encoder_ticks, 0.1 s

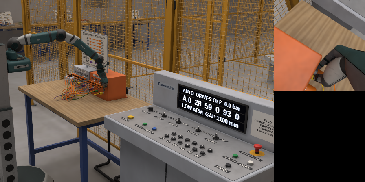R joints 21 73 57 42 78, 695 -211 983, 20 55 -81, -5 -82 -57, 3, tips 9 36 123, 15 62 126, 6 45 63. Torso joints 867. Base. Camera -902 -2779 1824, 58 76 -28, 80 -60 2
2291,2879,2698,2526,2935,3,9,36,123,15,62,126,6,45,63,867,0,0,2048

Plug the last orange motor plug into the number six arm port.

2289,2884,2682,2531,2937,0,19,70,106,23,24,105,6,45,63,867,0,0,2048
